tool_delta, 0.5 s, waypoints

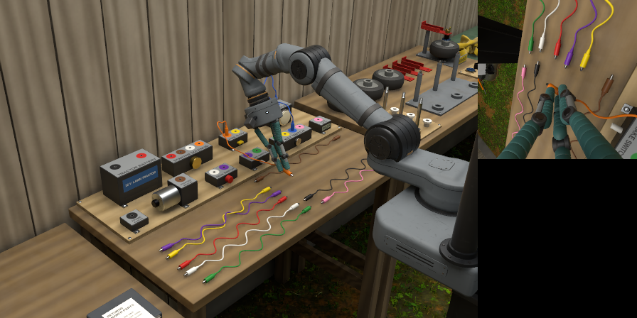R 139 871 1472, 37 86 -36, -92 27 -29, 9. Base. Camera 937, 0 50 87, 100 -1 0

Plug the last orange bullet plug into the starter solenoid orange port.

R461560412470443513491 B500500500
